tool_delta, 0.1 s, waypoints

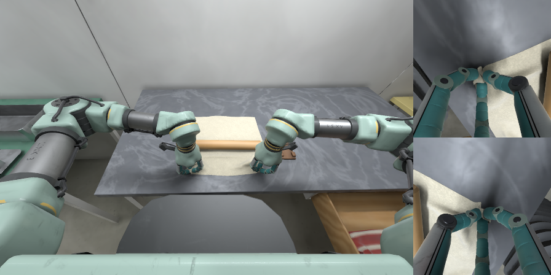R 210 523 278, 0 100 0, -27 0 -96, 4, tips 0 -8 147, 10 6 147, -9 6 147. L -64 523 276, 0 100 0, -25 0 97, 10, tips 0 10 147, 13 -7 147, -12 -7 147. Base. Head 0 50. Camera 1398, 0 77 64, 100 0 0

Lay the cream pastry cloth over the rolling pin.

R499499502501500500496t500501500i497498500m505497500 L499501505500500500493t500496500i500499500m505503500 B500500501 E501500
